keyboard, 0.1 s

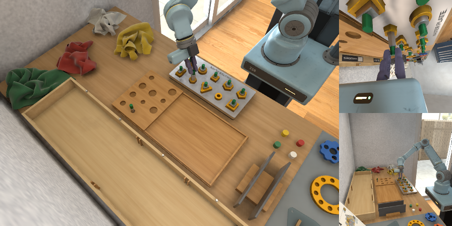R 70 652 560, 30 84 -45, 84 0 55, 10. Base. Camera 737, -3 87 50, 100 3 0

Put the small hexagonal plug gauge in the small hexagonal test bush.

> f4 x10
